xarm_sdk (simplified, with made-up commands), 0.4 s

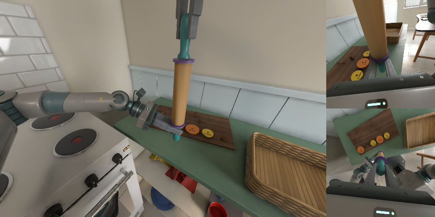R 483 -42 430, 0 1 -100, -81 -58 0, 29. L 485 -49 106, -12 -90 -42, -99 13 0, 25. Base. Head 2 31. Camera 145 4 411, 85 3 -52, 4 -100 0
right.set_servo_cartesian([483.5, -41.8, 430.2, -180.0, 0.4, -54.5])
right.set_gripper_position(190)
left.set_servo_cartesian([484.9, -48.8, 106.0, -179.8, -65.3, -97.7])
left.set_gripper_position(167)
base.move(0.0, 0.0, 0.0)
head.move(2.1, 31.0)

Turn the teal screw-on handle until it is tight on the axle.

right.set_servo_cartesian([483.5, -42.2, 430.6, -180.1, -0.1, -115.7])
right.set_gripper_position(104)
left.set_servo_cartesian([484.9, -48.5, 107.5, -179.6, -65.5, -97.7])
left.set_gripper_position(0)
base.move(0.2, -0.1, 0.0)
